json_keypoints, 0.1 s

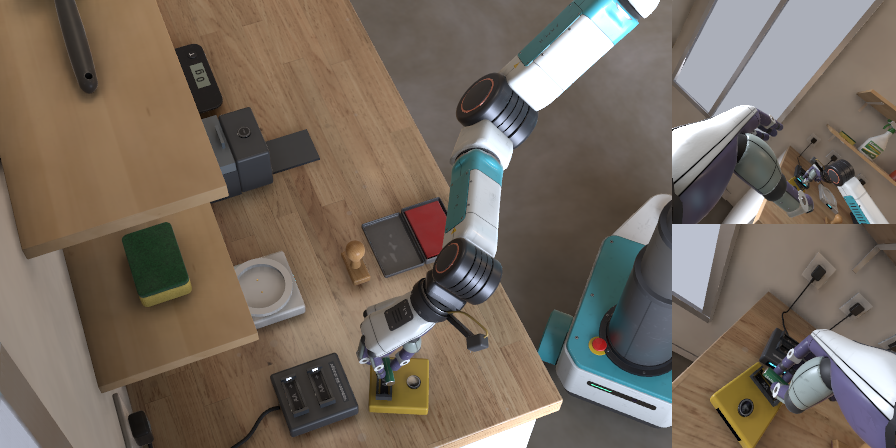R 637 -382 73, 7 -3 -100, 64 -77 7, 7, tips 16 36 122, 23 58 122, 5 57 122, -8 29 64, -17 31 56. L 516 44 300, -1 -99 -16, -100 2 -9, 93, tips 15 10 122, 21 -103 119, 4 -105 123, -13 -106 119, -28 -102 98. Camera 1232 -144 1435, -49 -25 -84, -42 91 -3
{"right": {"points": [629.2, -378.0, 192.3, 628.5, -371.2, 71.7, 645.8, -392.0, 73.5], "thumb": [15.7, 35.6, 121.6], "index": [23.1, 58.5, 122.0], "middle": [5.5, 56.8, 122.1], "ring": [-8.1, 28.9, 64.0], "little": [-16.8, 31.4, 56.0]}, "left": {"points": [517.4, 162.1, 319.7, 459.9, 45.1, 295.1, 572.5, 42.3, 305.3], "thumb": [15.0, 9.7, 122.0], "index": [21.3, -103.4, 119.1], "middle": [4.0, -104.9, 122.9], "ring": [-12.6, -105.6, 119.4], "little": [-28.4, -101.5, 98.4]}}

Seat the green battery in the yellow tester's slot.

{"right": {"points": [638.3, -380.0, 188.6, 635.9, -372.7, 68.4, 645.3, -390.4, 68.8], "thumb": [17.2, 61.5, 108.7], "index": [21.4, 45.6, 117.3], "middle": [4.9, 43.9, 115.1], "ring": [-8.6, 29.2, 63.0], "little": [-16.0, 31.5, 56.6]}, "left": {"points": [517.4, 162.0, 319.5, 459.9, 45.1, 295.1, 572.5, 42.2, 305.2]}}
